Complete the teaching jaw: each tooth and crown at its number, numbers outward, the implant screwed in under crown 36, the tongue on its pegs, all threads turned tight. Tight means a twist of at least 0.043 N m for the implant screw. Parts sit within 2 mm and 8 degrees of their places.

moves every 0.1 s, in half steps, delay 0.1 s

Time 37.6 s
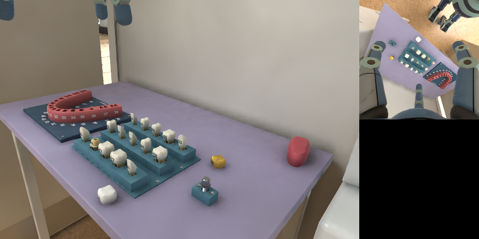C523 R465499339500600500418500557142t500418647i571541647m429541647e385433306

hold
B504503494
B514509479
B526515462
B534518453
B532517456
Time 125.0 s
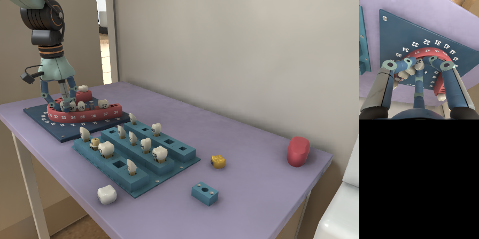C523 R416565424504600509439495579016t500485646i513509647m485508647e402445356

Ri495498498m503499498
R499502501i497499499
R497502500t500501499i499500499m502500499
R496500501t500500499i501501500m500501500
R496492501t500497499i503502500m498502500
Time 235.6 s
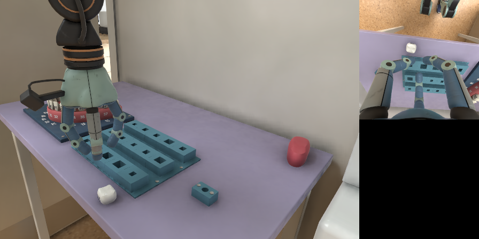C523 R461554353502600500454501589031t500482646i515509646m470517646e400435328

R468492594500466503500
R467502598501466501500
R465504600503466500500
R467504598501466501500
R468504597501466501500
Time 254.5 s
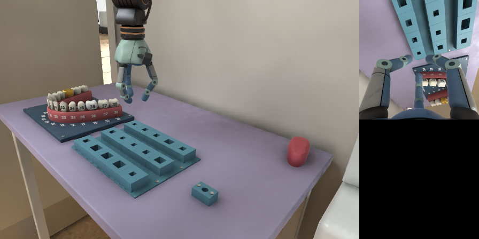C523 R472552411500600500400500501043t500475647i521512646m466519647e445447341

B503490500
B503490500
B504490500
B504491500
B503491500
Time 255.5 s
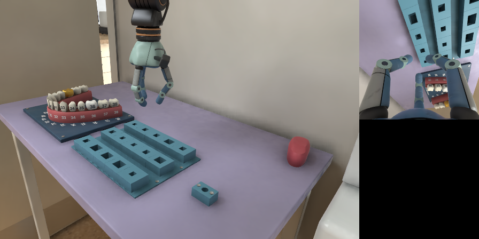C523 R482552407500600500400500501043t500475647i521512646m466519647e454447336

B502495500
B502496500
B502496500
hold
B500498500
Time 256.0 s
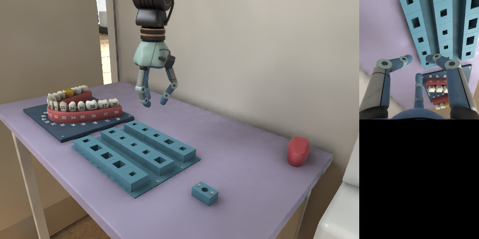C523 R484552406500600500400500501043t500475647i521512646m466519647e456447336

hold
hold
hold
hold
hold
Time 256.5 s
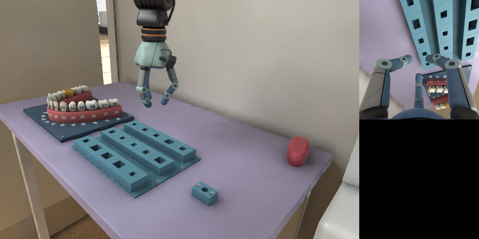C523 R484552406500600500400500501043t500475647i521512646m466519647e457447335

hold
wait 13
R514500497500516500500t500485500i513508500m500501499
R531500494500530500500t500476500i521512500m492505499
R541500492500536500500
R544502492500538500500
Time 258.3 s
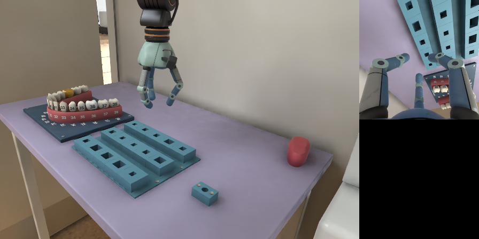C523 R489552405500600500401500515067t500459647i534520647m463521647e458448335

R545502491500538500500
R545500491500536500500
R545500491500536500500
R545502491500536500500
R545502491500536500500
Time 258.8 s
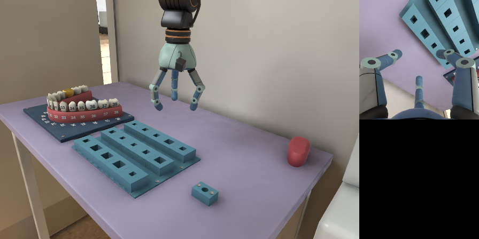C523 R501552402500600500413500549081t500452647i542524646m458524646e463450336

R545500491500536500500
R547500492499536499500
R544502492499536499500
R545502491501536499500
R545500491501538499500
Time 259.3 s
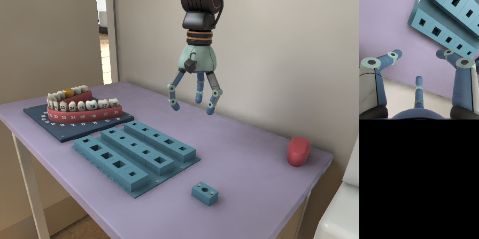C523 R513552400500600500434500575081t500452647i542524646m458524646e468453337

R547500492500538500500
R547502492500536500500
R545502491500536500500
R545500491500536500500
R545500491500536500500
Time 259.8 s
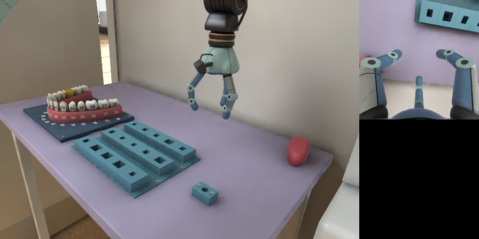C523 R526552398500600500464500593081t500452647i542524646m458524646e474456338

R545502491499536499500
R547502492499536499500
R547500492500536500500
R544500492501536499500
R545502491501536499500
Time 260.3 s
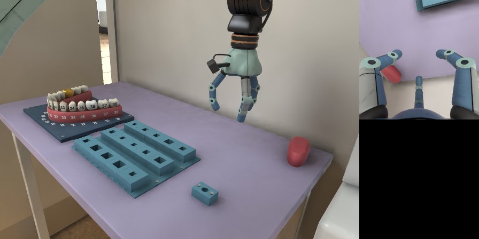C523 R538552395500600500498500600081t500452647i542524646m458524646e481462339

R545500491500536500500
R545500491500536500500
R545502491500536500500
R545502491500536500500
R547500492500536500500
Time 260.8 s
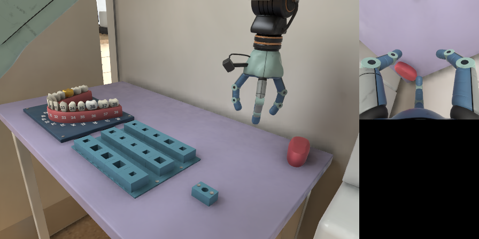C523 R551552393500600500533500595081t500452647i542524646m458524646e488468339

R544502492500536500500
R545502491499536499500
R545500491500536497500
R545502491501538499500
R545504491500536500500
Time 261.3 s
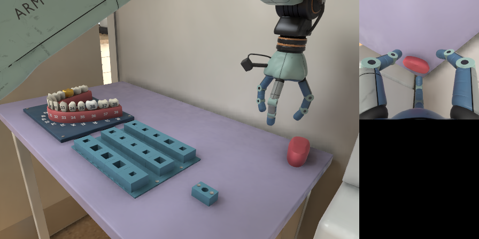C523 R563553390501600500563500578081t500452647i542524646m458524646e495477340

R545504493500536500500
R547506492500536500500
R544510492501534499500
R538516492501528499500
R527518495500516500500
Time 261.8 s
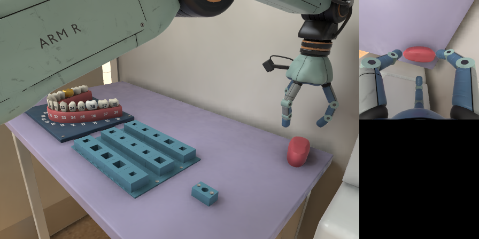C523 R575554388500600500585500553081t500452647i542524646m458524646e504491340

R516518498
R507512498
hold
R500500500
hold
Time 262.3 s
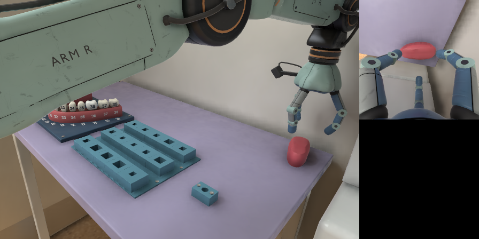C523 R578557388500600500587500549081t500452647i542524646m458524646e506496340

hold
R496514504
R493530507500498500500
R492540509
R492546509
R494544506
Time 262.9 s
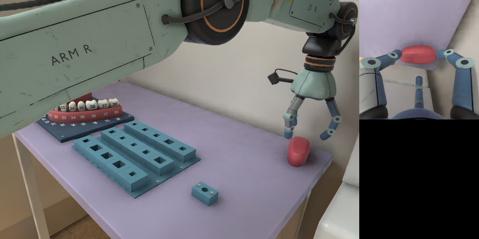C523 R577564389500600500587500550081t500452647i542524646m458524646e505496341

R499538501
R501530499
R501522499
R500510500
hold
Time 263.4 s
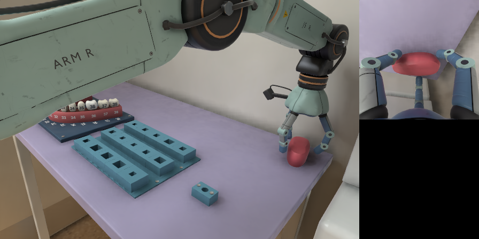C523 R576573390500600500587500550081t500452647i542524646m458524646e505498342

R500500500
hold
Rt500505500i496497500m504497500
hold
Rt500505500i496498500m504498500
Rt500505500i496498500m504498500
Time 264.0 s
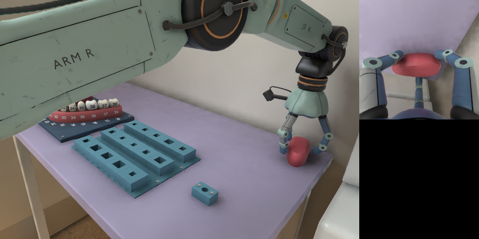C523 R576573390500600500587500550072t500456647i539522647m461522646e505497342

Rt500505500i496498500m504498500
Rt500505500i496498500m504498500
Rt500505500i496498500m504498500
Rt500505500i496498500m504498500
Rt500500499i496498500m500500501
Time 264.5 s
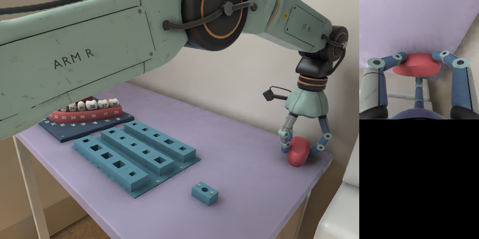C523 R576573390500600500587500550061t500463647i533519647m465520647e505497342

Rt500502499m503498499
Rt500507498i493496498m509494498
Rt500511498i487493496m515491496
Rt500512498i486493496m515491496
Ri488495497m515491496
Ri490498498
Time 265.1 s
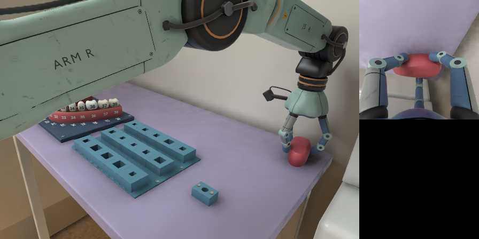C523 R576573390500600500587500550055t500466646i529515646m466521647e505497342

Rm514490496
Rt500508497i490499497
hold
R500498500
R500486500i490500498m514489496
R500470500
R497450500
